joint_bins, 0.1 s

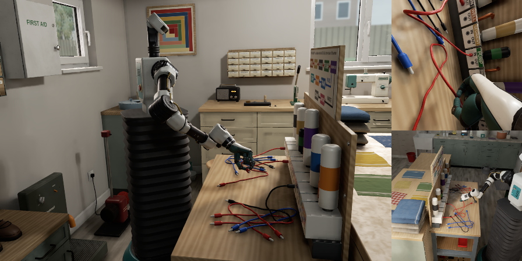R joints -44 60 107 -14 -49 55, 278 -546 64, -7 -55 -83, 99 -13 0, 0, tips 18 42 106, 18 57 107, 6 46 62, -10 43 56, -22 42 50. Torso joints 425. Base. Camera -403 -1839 593, 31 92 -22, 94 -33 -4

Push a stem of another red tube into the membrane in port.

128 128 128 128 128 128 0 128 128 128 128 128 128 128 128 128 128 128 128 128 128 128 128 127 127 128
